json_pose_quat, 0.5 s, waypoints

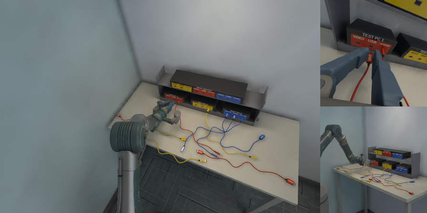R 802 146 70, 94 -11 -33, -11 -99 1, 14. Base. Camera 139 -175 945, 54 34 -77, 38 -91 -13
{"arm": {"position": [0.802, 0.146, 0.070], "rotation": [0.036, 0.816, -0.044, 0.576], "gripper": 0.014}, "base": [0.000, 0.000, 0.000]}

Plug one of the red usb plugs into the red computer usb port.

{"arm": {"position": [0.819, 0.146, 0.072], "gripper": 0.000}}
